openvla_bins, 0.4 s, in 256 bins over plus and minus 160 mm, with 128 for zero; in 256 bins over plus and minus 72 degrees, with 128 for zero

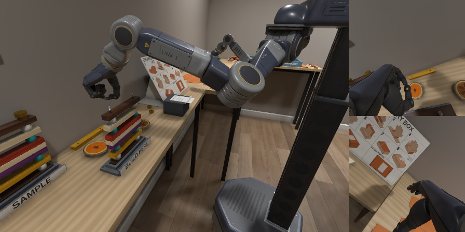R 239 -347 1311, -7 88 47, -96 -19 20, 96, tips 15 -12 123, 21 106 124, 4 106 125, -13 107 122, -28 104 102. L -218 -52 574, 1 80 60, 99 9 -13, 6, tips 18 -31 107, 18 -61 108, 6 -44 65, -10 -43 57, -22 -41 52. Base. Camera 412, 2 -90 -44

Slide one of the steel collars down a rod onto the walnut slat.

128 128 128 128 128 128 255 128 128 128 128 128 128 128 128 128 128 128 128 128 128 128 146 134 69 127 143 136 0 128 128 128 128 128 128 128 128 128 128 128 128 128 128 128 128 128 128
